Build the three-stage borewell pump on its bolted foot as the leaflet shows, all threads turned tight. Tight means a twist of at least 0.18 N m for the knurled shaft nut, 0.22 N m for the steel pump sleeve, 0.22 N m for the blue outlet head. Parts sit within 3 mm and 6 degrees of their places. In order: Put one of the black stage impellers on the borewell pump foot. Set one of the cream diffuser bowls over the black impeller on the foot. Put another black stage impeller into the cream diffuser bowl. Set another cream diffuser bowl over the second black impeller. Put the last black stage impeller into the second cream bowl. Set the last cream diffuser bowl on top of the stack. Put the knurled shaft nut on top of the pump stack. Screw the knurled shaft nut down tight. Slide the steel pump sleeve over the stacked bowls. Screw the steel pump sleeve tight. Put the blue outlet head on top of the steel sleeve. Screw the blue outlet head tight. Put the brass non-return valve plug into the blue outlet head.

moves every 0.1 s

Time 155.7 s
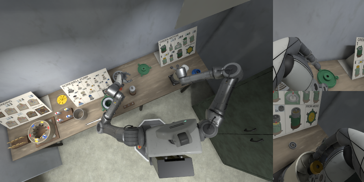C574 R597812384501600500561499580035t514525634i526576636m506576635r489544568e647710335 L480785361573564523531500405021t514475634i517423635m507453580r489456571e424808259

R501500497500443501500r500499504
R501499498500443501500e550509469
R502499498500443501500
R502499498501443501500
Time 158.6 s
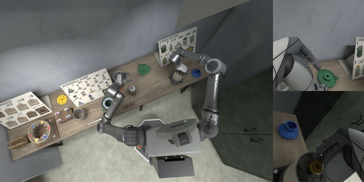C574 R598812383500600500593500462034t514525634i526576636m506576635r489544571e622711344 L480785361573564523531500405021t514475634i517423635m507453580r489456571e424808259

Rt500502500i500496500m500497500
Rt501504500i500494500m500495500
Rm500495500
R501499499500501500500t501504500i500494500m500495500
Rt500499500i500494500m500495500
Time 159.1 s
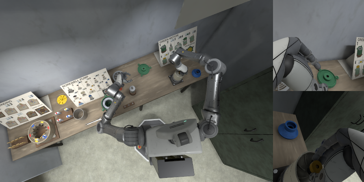C574 R598812383500600500592500462025t515529634i526569636m506571635r489544571e621711344 L480785361573564523531500405021t514475634i517423635m507453580r489456571e424808259

Ri500494500m500495500
Ri500499500m500495500
R501500499500502500500t501507499i499495499m500497499
R500500499500512500500t502521495i498489496m500491496r500500498
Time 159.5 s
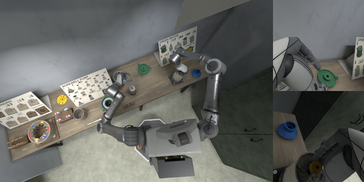C574 R598812383500600500592500461023t515527634i526567636m506567636r489544571e622711344 L480785361573564523531500405021t514475634i517423635m507453580r489456571e424808259

R500500499501524500500t503527492i497486495m500489494r500500497
R501500499501539500500t503527491i497486495m500488494r500500497
R501500499500550501500t503529489i497484494m499486493r500500497
R501499499500556501500t503532487i497482492m499485492r500500497
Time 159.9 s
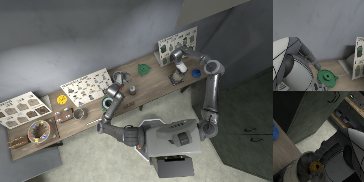C574 R598812383501600501561500421019t515531634i526566636m507566635r489544568e624719345 L480785361573564523531500405021t514475634i517423635m507453580r489456571e424808259

R502499499500557501500t503533487i497481492m499484492r500500497e519521498
R502499498501557501500t503533487r500500497
R502499498501558501500t503533487r500501497
R502499498501558501500t503533487r500501497
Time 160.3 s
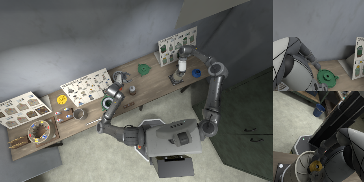C574 R598812383501600501484501401018t515531634i526565635m506566635r489544564e635725343 L480785361573564523531500405021t514475634i517423635m507453580r489456571e424808259

R502499499500557501500t503533487r500501497
R502499498500557502500t503533487r500501498
R502499498501558502500t503533487e549492473
R502499498501558501500t503533486r500502499
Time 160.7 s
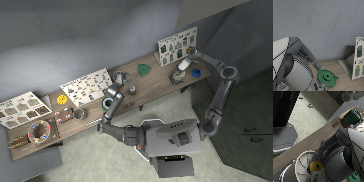C574 R597812383501600500417501444018t515531634i526565635m506566635r489546561e653723334 L480785361573564523531500405021t514475634i517423635m507453580r489456571e424808259

R502499498501558501500t503533486
R502499498501558502500t502533486
R502499497501557502500t502533487
R501499497501557501500t502533487
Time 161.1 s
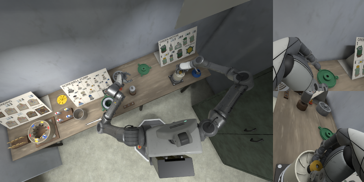C574 R598812383501600500403501523018t516532633i526566635m506566635r489547560e667717323 L480785361573564523531500405021t514475634i517423635m507453580r489456571e424808259

R500499497501557501500t502532487
R499499497501554501500t502532487
R499498498501550501500t502533487e465461513
R499498499501550500500t502533487e469476513
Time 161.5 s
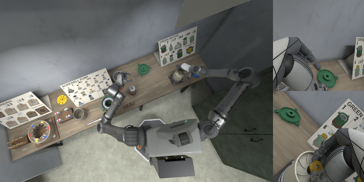C574 R597812384498600500446499584018t515531634i526565635m506566635r489547560e660700324 L480785361573564523531500405021t514475634i517423635m507453580r489456571e424808259

R500498498500554499500t502533486m500485493e477495514
R500499498500557498500t502534486i497483493e485513516
R500499498500557498500t502534486e488528519
R500499497500550498500t502534486e489533518
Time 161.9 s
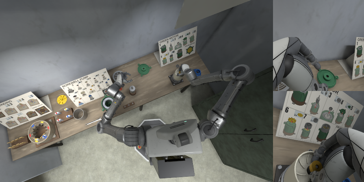C574 R598812384499600500522500598018t515531634i527564635m507566635r489547560e654704329 L480785361573564523531500405021t514475634i517423635m507453580r489456571e424808259

R500499497500539498500t502534486e487527516
R500499497500524498500t502534486
R500499497500511499500t502533486
Rt502533486
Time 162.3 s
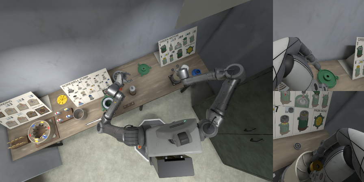C574 R598812384500600500557500582017t516532633i528564635m507567635r489547560e651710333 L480785361573564523531500405021t514475634i517423635m507453580r489456571e424808259

Rt502532487m499483492
Rt502532487
R501499498500505500500t502532487
R501499498500511500500t502532487
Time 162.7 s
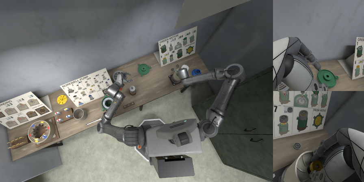C574 R598812384500600500559500581018t516532633i528564635m508567635r489547560e650711334 L480785361573564523531500405021t514475634i517423635m507453580r489456571e424808259

R501499498500516500500t502532487
R501499498500517500500t502532487
R500499498500513500500t502532487
Rt502532487
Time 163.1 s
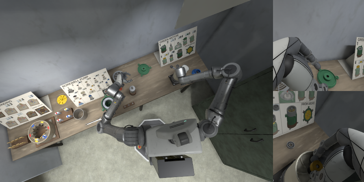C574 R598812384500600501574500567017t516532633i528564635m508568635r489547560e646712336 L480785361573564523531500405021t514475634i517423635m507453580r489456571e424808259

Rt502532487
Rt502532487
R501499498500501500500t502532487
R501499498500505500500t503532487
R501499498500511500500t503532487
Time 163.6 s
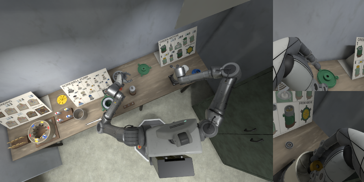C574 R598812384500600501577499564017t516532633i528564635m508568635r489547560e645712337 L480785361573564523531500405021t514475634i517423635m507453580r489456571e424808259

R501499498500516500500t503532487
R501499498500518500500t503532487e485501507
R501499498500514500500t503532487
Rt503532487
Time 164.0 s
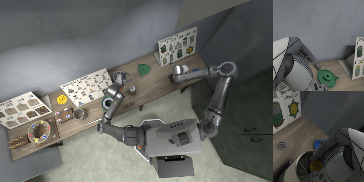C574 R598812383500600501588499547018t516532633i528564635m508568635r489547560e641712339 L480785361573564523531500405021t514475634i517423635m507453580r489456571e424808259

Rt503532487
Rt503532487
Rt503532487
R501499498500505500500t503532487
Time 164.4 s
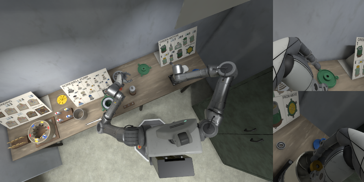C574 R598812383500600501589499546018t516532633i528564635m508568635r489547560e641712339 L480785361573564523531500405021t514475634i517423635m507453580r489456571e424808259

R501499498500512500500t504532487
R501499498500516500500t504532487
R501499499500518500500t504532487
R501499499500514500500t504533487
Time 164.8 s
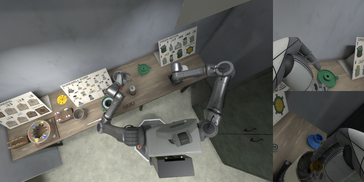C574 R598812384500600501597499526017t516532633i528563635m508568635r489547560e638713340 L480785361573564523531500405021t514475634i517423635m507453580r489456571e424808259

R501499498t504533486m497481491
Rt504532487i495486494
Rt504532487
Rt504532487
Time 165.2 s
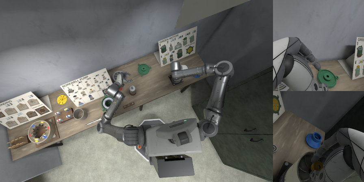C574 R597812384501600501597499523017t516532633i526563635m506568635r489547560e637714341 L480785361573564523531500405021t514475634i517423635m507453580r489456571e424808259

R502499496499505500500t504532487
R502499495499511501500t504532487
R502499495500516501500t504532487
R502499495500517500500t504532487e489503504
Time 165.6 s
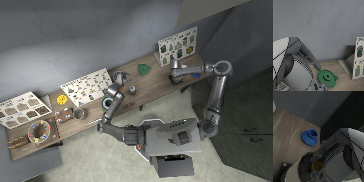C574 R598812384500600501600500507017t516532633i526562634m506569636r489547560e636715341 L480785362573564523531500405021t514475634i517423635m507453580r489456571e424808259

R501499495500513500500t504532487i497487495
R501499495500507500500t503532486m500480490
Rt503532487
Rt503532487
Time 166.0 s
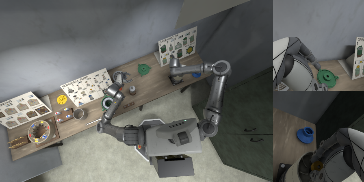C574 R598812384500600501600500499017t516532633i527562635m507569635r489547560e634715342 L480785361573564523531500405021t514475634i517423635m507453580r489456571e424808259

R502499496499501500500t503532487
Rt503532487 Lt499503501i499495500m500500502
Rt503532487 Lt497519502i500477498m499495513r500500508
Rt503532487 Lt494539498i501459492m497468537r498488531
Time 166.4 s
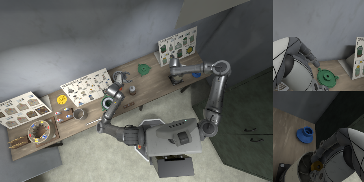C574 R598812384500600500600500499017t516532633i527562635m508569635r489547560e634715342 L480785361573564523531500405039t513485636i516410635m507451588r489457576e424808259

Rt503532487 Lt493552487i506447481m499425537r497447549
Rt503532487 Lt495544482i508457479m500418521r497412533
Rt503532487 Lt497528482i507475484m502439498r500415507
Rt503532487m498479490 Li504490492m502474492r503448487
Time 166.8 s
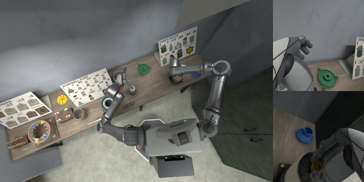C574 R598812384500600501600500499017t516532633i527562635m508569635r489547560e634715342 L480785361573564523531500405104t506537618i524360613m506366617r486368616e424808259

Rt503532487 Lm501487493
Rt503531488i496487495m499480491 Lt500501499i500499500m500495499r502496498
R501499495t501515495i498494498m500490496 L495500494500500502500t500497502i500504504m500502504r501504505
Rt500499500i500501500m501500500 L486502489499500503500t501493505i500507507m500508508r500509509
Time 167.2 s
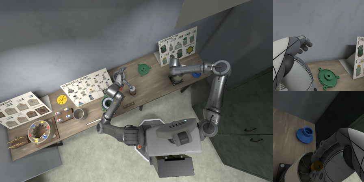C574 R598812384500600501600500499018t516532633i528563635m507569636r489547560e634715342 L478786360572565523531500405104t506538616i525360614m506361617r489361613e423808258

L473505481498500506500t501491509i500510510m500511510r500511510
R501499496m500501500 L461509474497500508500t501488509i500511509m500511509r500511509
Rt500500499i499499500 L453511469497500510500t501488507i500512509m500511509r500511508
Ri499500500m500502500 L450512468497500510500t501488505i500512508r500506504
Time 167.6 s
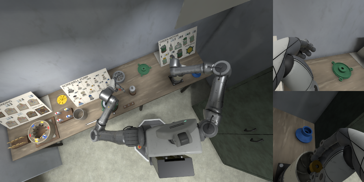C574 R598812383500600500600500498022t515530633i528567636m507570636r489547560e634715342 L461790350564574521531500405104t507524626i525374626m506375628r489375624e415802244

R501493499t499496500i499504499m500505500r500499501 L449513468496500511500t501492503i500505503m500506503r500505504
R501483499t499494501i499509499m500506500r500498505 L449513468496500511500i500505503m500504502r500504502
R506475498502499500500i498510499m500504500r500497507 L449512468496500511500i500503502r500503502e491479461
R513473495504499500500t500498500i499507500r500497507e520489490 L449512467496500511500t498508496i500502501m500502501e495481463
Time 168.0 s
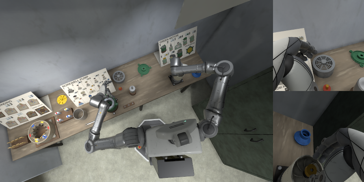C574 R599805383500600502600500499035t514524634i526576635m507576636r489544566e635711341 L439796337552583517531500405104t508518629i525380630m506380631r489379627e409792225

R518478493506498500500t500501500i499502500r500499506e542525488 L457510472496500510500t499501500i500506503m500503501
R523483493507498500500e552548485 L470507480497500508500t500500499i500500501m500500501
R527488494508499500500i500499501r500500503e546543483 L479505486498500506500
R526489494508499500500e534524483 L481505487498500505500t500498500i500498499m500499500
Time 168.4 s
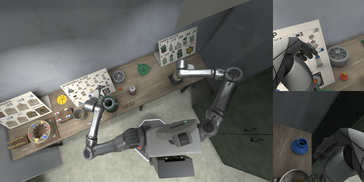C574 R608798381500599512600500501034t514525634i526576635m507576636r489544571e653723334 L425800329543589514531500405104t508519627i525380631m506380632r489379627e408787215

R523489493508498500500e528512483 L479506486498500505500t500498501
R532486489510497500500e539508473 L469508480498500506500
R547483485515496501500 L458510473497500509500t500499501
R559486481518496501500 L453512468496500511500
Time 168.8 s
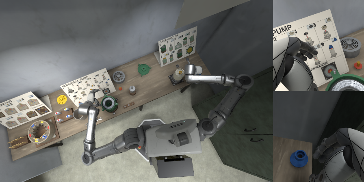C574 R623792377499596529600500506034t514526634i526576636m507576636r489543571e670725322 L410804320534593511530500405104t508517629i525381631m506380632r489379627e409783207

R564490480519495502500 L451512467496500512500
R564493481518495502500 L449512468496500511500
R562493482518495502500 L449513469496500511500
R551494485515496502500 L457512474497500509500
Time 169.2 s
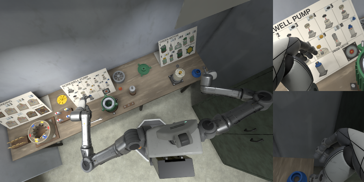C574 R648788370494585552599500513034t514526634i526576636m507576636r489543571e690722293 L388810307520598506530500405104t508517629i525381631m506380632r489379627e410778198

R536496489511497501500 L470509481497500507500
R526498492508499501500e512496466 L478506487498500506500
R524498494507499501500e510501469 L481505489498500505500
R524498493507498502500e509503467 L482505488499500504500
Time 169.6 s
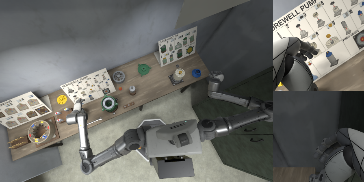C574 R659787367491579561599500515034t514526634i526576636m507576636r489543571e696720276 L378812302513599504530500405104t508517629i525381631m506380632r489379627e410776195

R523497492507498502500e507503469 L483504487499500504500
R520498492506499501500e506503474 L485504488499500504500
R518498494506499501500e504505477 L487503491499500504500
R516499496505499501500e505506477 L487503492499499503500
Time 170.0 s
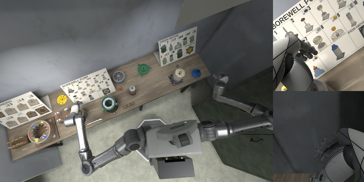C574 R667786365488573567598500517034t514526634i526576636m507576636r489543571e699721264 L372814298508600503530500405104t508517629i525381631m506380632r489379627e411775193

R516499495505499501500e504507477 L487503492499499503500
R516498494505499500500e504507478 L487502491499500503500
R516498494505499500500e504508478 L488502491499500503500
R518497494505499501500e504509475 L486503490499500503500
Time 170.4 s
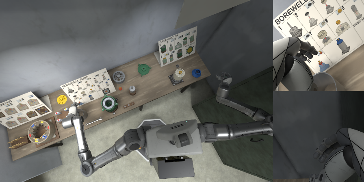C574 R673785364486568572598500520034t514526634i526576636m507576636r489543571e700723255 L366816294504600501530500405104t508517629i525381631m506380632r489379627e411775193

R520498493506499502500e504519470 L484504489499500504500
R519498494506499501500e503522473 L486503490499500504500
R512499495e502515483 L493501494
Re500507495
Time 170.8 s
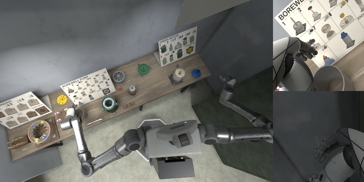C574 R679784362484564575598500521034t514526634i526576636m507576636r489543571e702729245 L361817291500600500530500405104t508517629i525381631m506380632r489379627e411774192

L500500500
hold
hold
R500499499
L501500499
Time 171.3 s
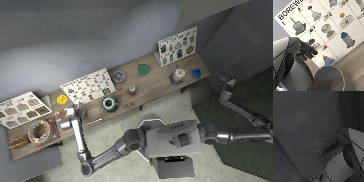C574 R679785362485564575598500520034t514526634i526576636m507576636r489543571e702730245 L361817292500600500530500405104t508517629i525381631m506380632r489379627e411774192

L500507499
L499515499
L498520499
L499521500500501500500
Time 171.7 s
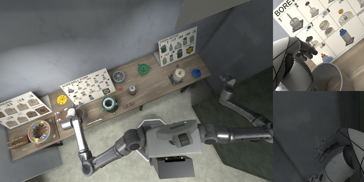C574 R679785362484564575598500521034t514526634i526576636m507576636r489543571e702730245 L361822292500600500530500405104t508517629i525381631m506380632r489379627e412777193

L499518500
L500515499
L501512499
L501511499
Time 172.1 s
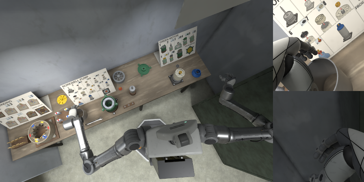C574 R679785362485564575598500521034t514526634i526576636m507576636r489543571e702730245 L361829292500600500529500404104t508517629i525381631m506380632r489379627e413780194

L500506499
L500502499
hold
hold
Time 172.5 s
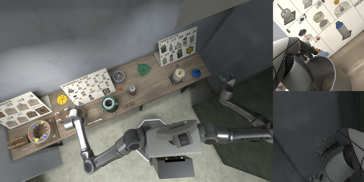C574 R679785362485564575598500521034t514526634i526576636m507576636r489543571e702730245 L361831292500600500529500404104t508517629i525381631m506380632r489379627e414781194

Lt500499501i500501501m500502501r500502501
Lt500496503i500504503m500506503r500505503
Li500505503
Lt501494503i500507504m500505503r500505503
Lt501493502i500507502m500505501r500505502
